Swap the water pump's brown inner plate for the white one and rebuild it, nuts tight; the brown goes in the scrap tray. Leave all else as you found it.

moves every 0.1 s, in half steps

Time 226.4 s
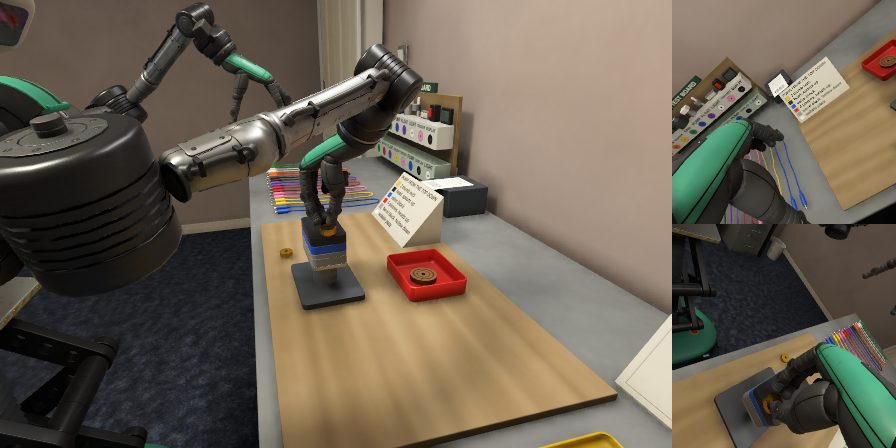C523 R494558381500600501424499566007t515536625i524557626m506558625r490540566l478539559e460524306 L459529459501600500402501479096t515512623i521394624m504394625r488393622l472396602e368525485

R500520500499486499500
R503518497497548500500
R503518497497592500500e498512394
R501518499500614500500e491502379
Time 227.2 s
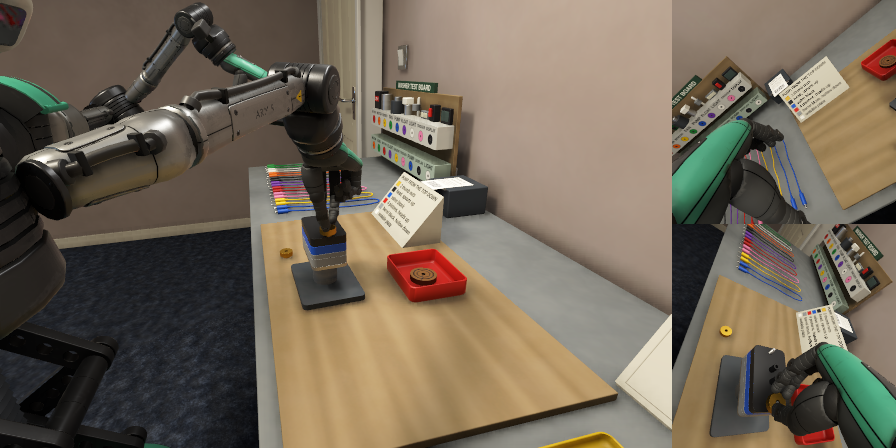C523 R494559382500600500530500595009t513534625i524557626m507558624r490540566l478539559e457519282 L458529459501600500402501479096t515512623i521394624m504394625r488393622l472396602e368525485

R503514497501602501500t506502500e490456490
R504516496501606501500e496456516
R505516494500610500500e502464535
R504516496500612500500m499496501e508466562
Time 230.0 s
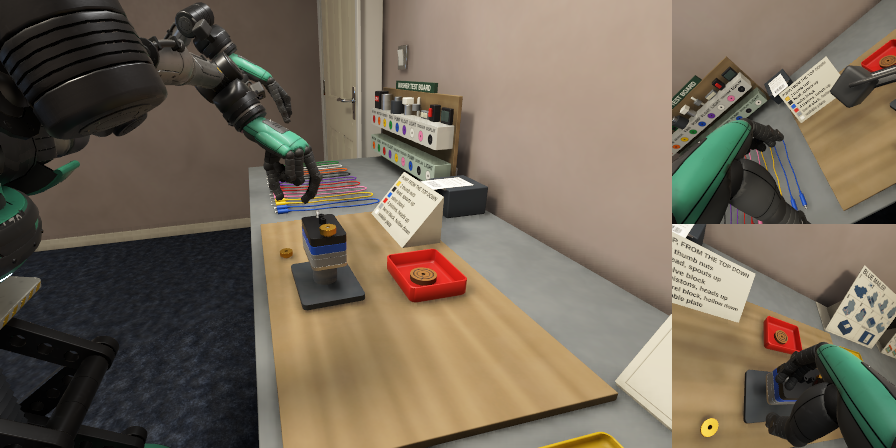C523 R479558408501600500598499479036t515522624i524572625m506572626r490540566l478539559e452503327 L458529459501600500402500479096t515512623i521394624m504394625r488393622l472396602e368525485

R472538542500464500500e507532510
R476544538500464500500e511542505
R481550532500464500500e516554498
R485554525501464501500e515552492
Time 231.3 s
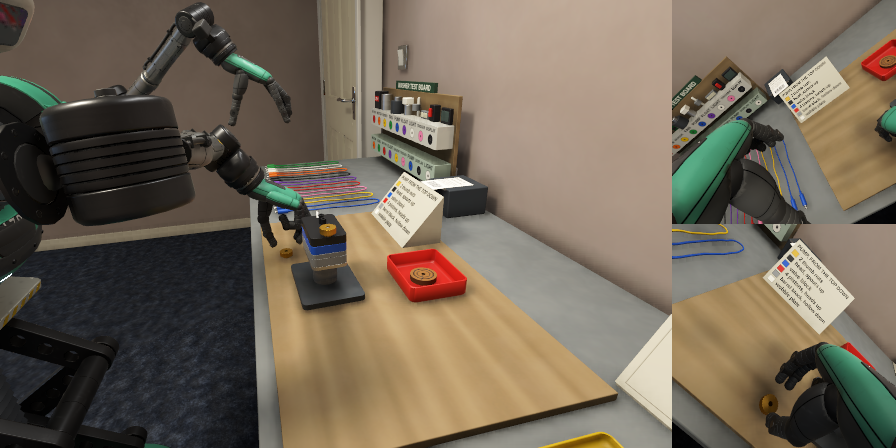C523 R472584419500600500592500538036t515522624i524572625m506572626r490540566l478539559e457521324 L458529459501600500402501479096t515512623i521394624m504394625r488393622l472396602e368525485

hold
R499516499
R499532499
R499536499
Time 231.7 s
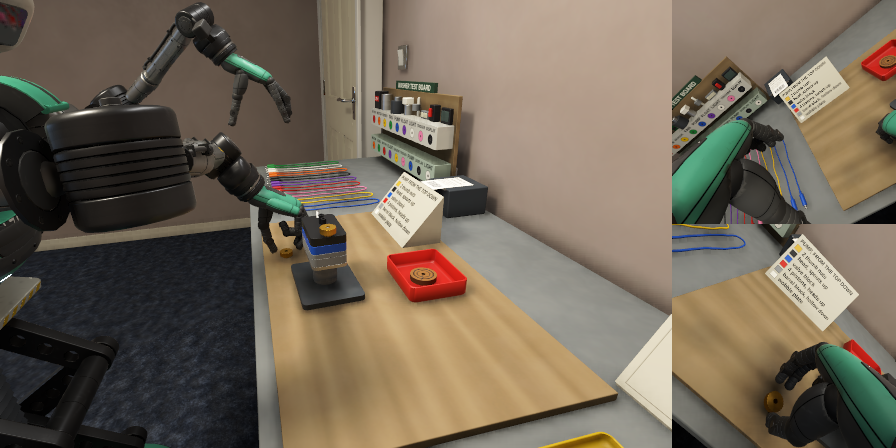C523 R472588418500600500592500538036t515522624i524572625m506572626r490540566l478539559e457523325 L458529459501600500402501479096t515512623i521394624m504394625r488393622l472396602e368525485

R500528500e499508504
R499516501
hold
hold
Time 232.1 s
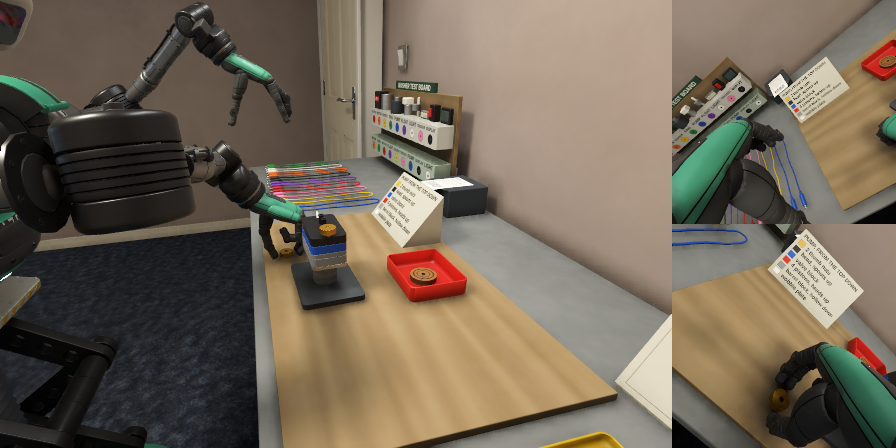C523 R472590419500600500592500538035t514522624i524572625m506572626r490540566l478539559e457524325 L458529459501600500402501479096t515512623i521394624m504394625r488393622l472396602e368524485

hold
R499504499t501503500i500498500m500496500
Rt501509500i500492500m500494500
Rt501510500i500489500
Rt501506500i500495500m500494500
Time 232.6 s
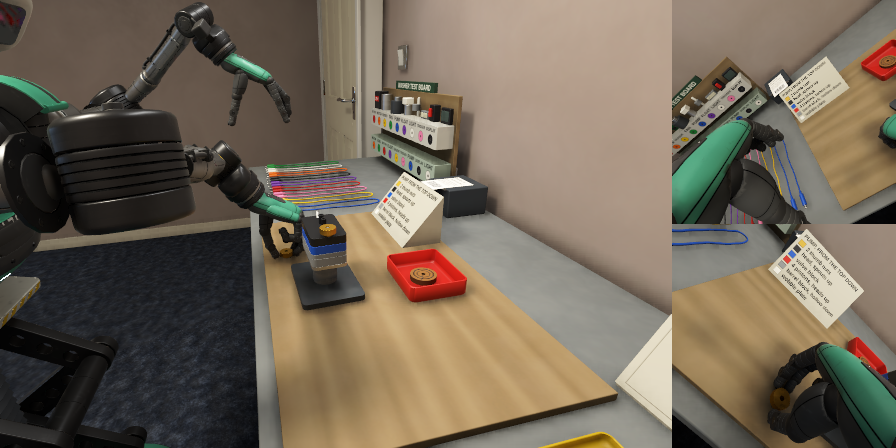C523 R471590418500600500592500538023t514527625i524564625m506567626r490540566l478539559e457524325 L458529459501600500402501479096t515512623i521394624m504394625r488393622l472396602e368525485

R501504499t501506500i500496500m500494500
Rt501505499m500497499
Rt502512497i499495499m500496498r500501498l501500498
R501502499t502518494i499493497m500494496r500500497
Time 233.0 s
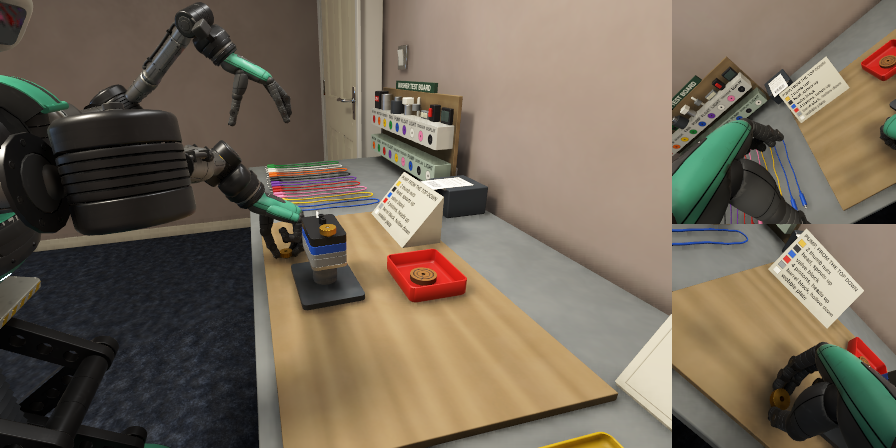C523 R471590418500600500592500538018t515529624i523562625m506564625r490540565l479539559e457524325 L458529459501600500402501479096t515512623i521394624m504394625r488393622l472396602e368525485

R501486499t502518494i499493497m500493496l501500497
R503464497501494499500i499492498m500491497r500500497
R508438491501486499500t500510498i499494499m500493498r500500497l501500497
R516422483500478500500r500500497e507462457
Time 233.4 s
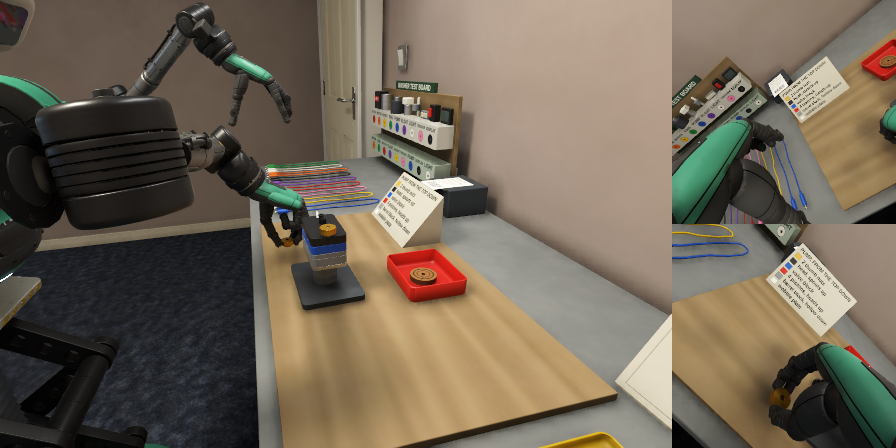C523 R473582417500600500590500544017t515530624i524561625m507564625r490540561l479539555e458521322 L458529459501600500402501479096t515512623i521394624m504394625r488393622l472396602e368525485

R527416471500474500500r500500497l500500498e507460446
R536416465500472500500t501513496r500500497l500500498e505464439
R541418459500470500500l500501498
R545424455499470501500t501512497m499494498r500501498l500501498
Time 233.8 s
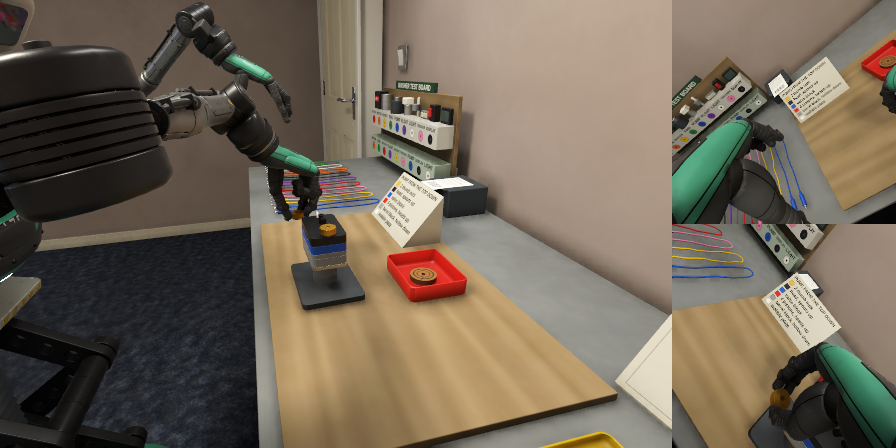C523 R480565410500600500579500562017t514530624i524561625m507564625r490540558l479540553e459514310 L458529459501600500402501479096t515512623i521394624m504394625r488393622l472396602e368525485

R547430453499472501500
R547438456500474500500l500501499
R538458462500480500500r499501499
R529476472500486500500
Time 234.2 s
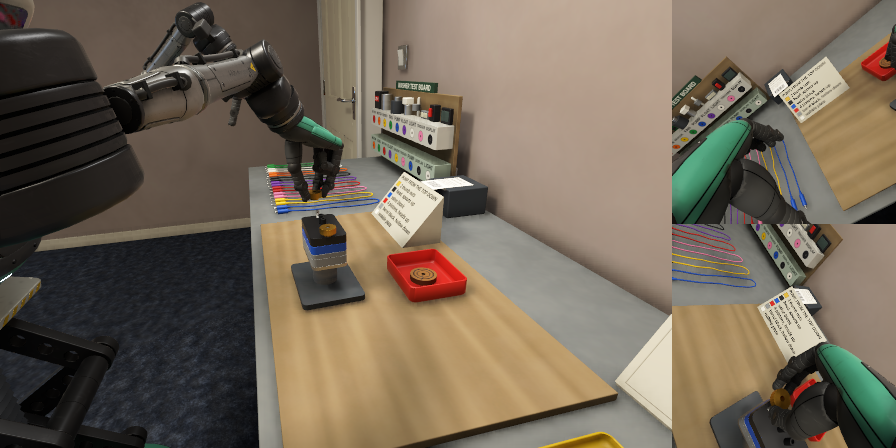C523 R489554401500600500567500574017t514530624i524561625m506564625r490541557l479541552e459512299 L458529459501600500402501479096t515512623i521394624m504394625r488393622l472396602e368525485

R517492485500492500500r500501499l500501499
Rr500502499
R499500499
hold
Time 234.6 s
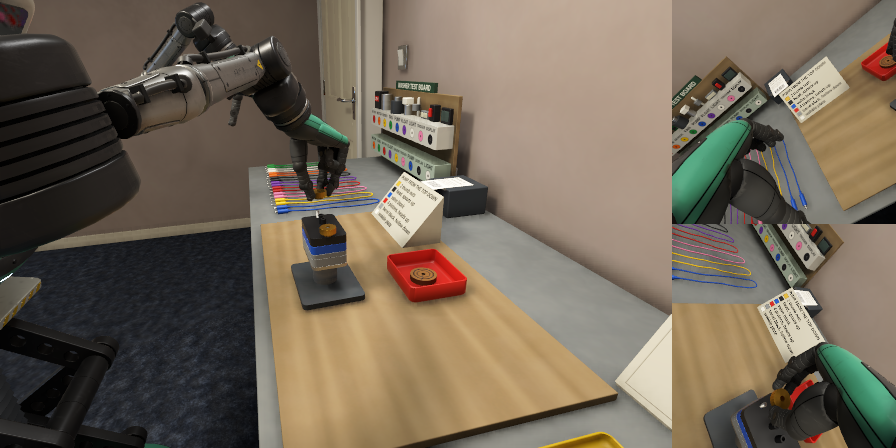C523 R491553400500600500565500576017t514530624i524561625m506564625r490543556l478542551e459513298 L458529459501600500402501479096t515512623i521394624m504394625r488393622l472396602e368525485

hold
R496508502
R492518503
R493524502
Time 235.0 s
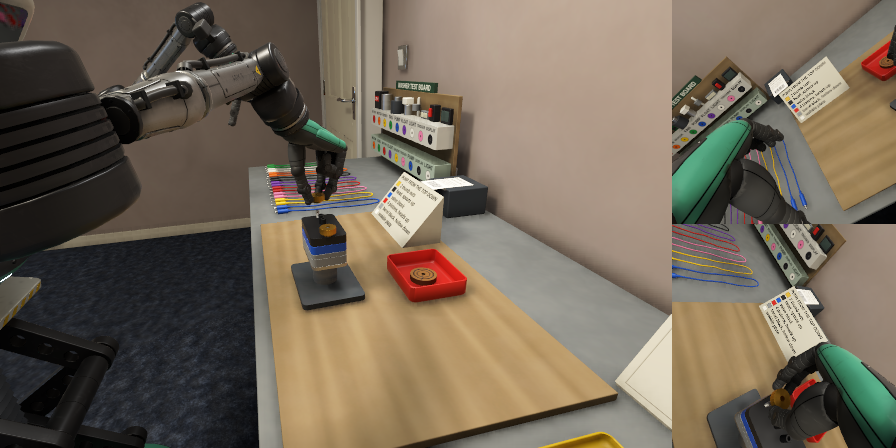C523 R490555400500600500565500576017t514530624i524561625m506564625r490543556l478542551e459514298 L458529459501600500402501479096t515512623i521394624m504394625r488393622l472396602e368525485

R497522500
R499516499e500500500
R500510500
R500504500
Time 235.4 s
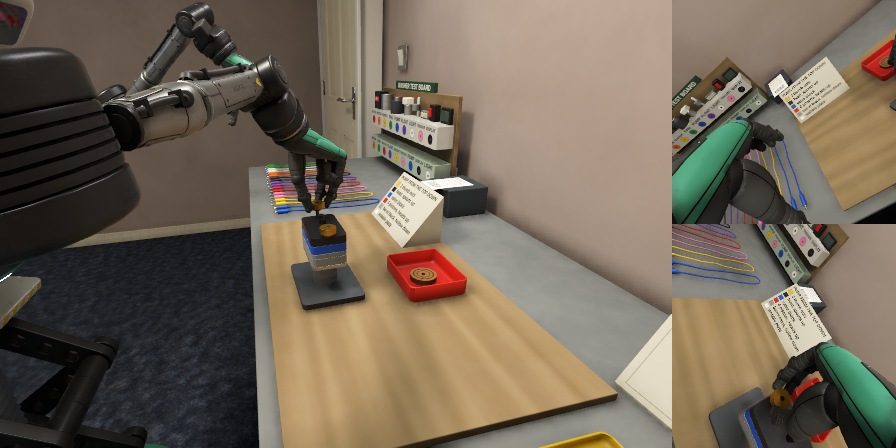C523 R489559400500600500566500576017t514530624i524561625m506564625r490543556l478542551e459514297 L458529459501600500402501479096t515512623i521394624m504394625r488393622l472396602e368524485

R500506500
R500506500
R500506500
hold
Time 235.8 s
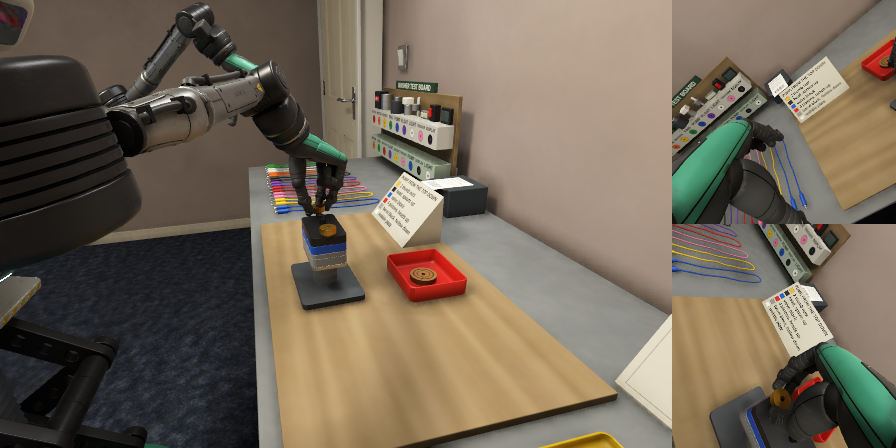C523 R490560400500600500566500576017t514530624i524561625m506564625r490543556l478542551e459515297 L458529459501600500402501479096t515512623i521394624m504394625r488393622l472396602e368525485

hold
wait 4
R497498500
hold
hold
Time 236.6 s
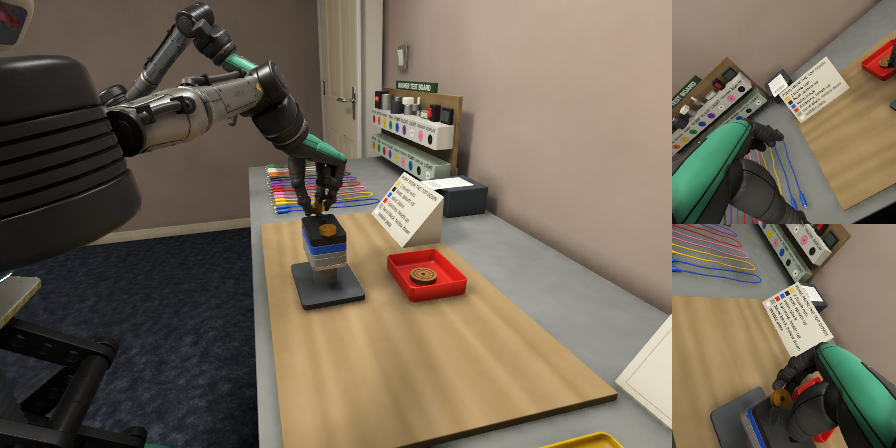C523 R489560400500600500566500576017t514530624i524561625m506564625r490543556l478542551e459515297 L458529459501600500402501479096t515512623i521394624m504394625r488393622l472396602e368525485

hold
R500502500
R500506500500508500500
R500506500500546500500
